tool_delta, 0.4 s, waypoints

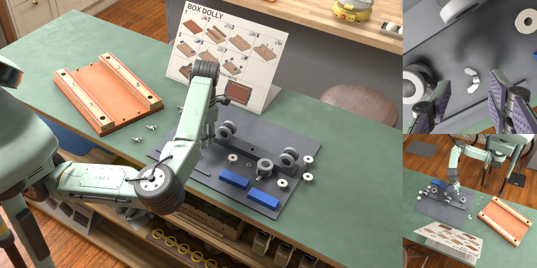R 24 924 942, -1 100 0, 45 1 -89, 42. Base. Camera 1894, 2 69 72, 100 -2 0

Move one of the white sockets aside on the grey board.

R571570510499501500500 B500500500
